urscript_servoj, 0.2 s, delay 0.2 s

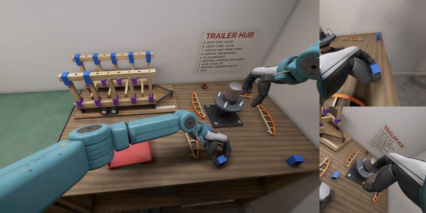R joints 53 47 -28 117 47 -99 38, 503 -282 240, 0 0 -100, 100 0 0, 50, tips 15 14 124, 21 79 126, 4 79 125. L joints 61 -6 -82 60 90 -44 0, 374 -214 37, -50 -28 -82, -49 87 0, 26, tips 15 -25 124, 21 -65 126, 4 -67 125. Torso joints 362. Base. Head 3 46. Camera 131 4 560, 70 4 -72, 5 -100 0
servoj([0.9224, 0.8172, -0.4803, 2.0412, 0.8159, -1.7334, 0.6697]) # right
rq_move(123) # right
set_thumb([0.015, 0.014, 0.124]) # right
set_index([0.021, 0.079, 0.126]) # right
set_middle([0.004, 0.079, 0.125]) # right
servoj([1.0662, -0.1115, -1.4378, 1.0461, 1.5758, -0.7646, 0.0086]) # left
rq_move(185) # left
set_thumb([0.015, -0.025, 0.124]) # left
set_index([0.021, -0.065, 0.126]) # left
set_middle([0.004, -0.067, 0.125]) # left
set_torso([0.362])
set_base([0.000, 0.000, 0.0000])
set_head([0.0514, 0.7996])

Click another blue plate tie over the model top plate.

servoj([0.9235, 0.8169, -0.4803, 2.0412, 0.8163, -1.7343, 0.6697]) # right
set_middle([0.005, 0.079, 0.125]) # right
servoj([1.0928, -0.1022, -1.4607, 1.0702, 1.5936, -0.7552, 0.0344]) # left
rq_move(224) # left
set_thumb([0.017, -0.045, 0.118]) # left
set_index([0.020, -0.051, 0.122]) # left
set_middle([0.004, -0.060, 0.123]) # left
set_base([0.000, 0.000, 0.0002])
